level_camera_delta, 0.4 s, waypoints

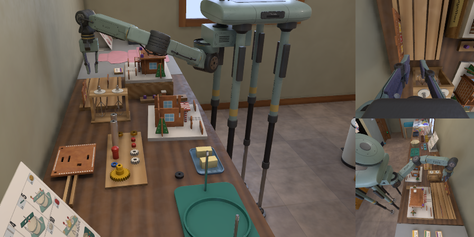R -417 485 1508, 2 100 -1, 99 -2 15, 24. Base. Camera 678, 0 45 89, 100 -1 0

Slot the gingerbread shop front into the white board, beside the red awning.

R440542534500499501500 B500500500
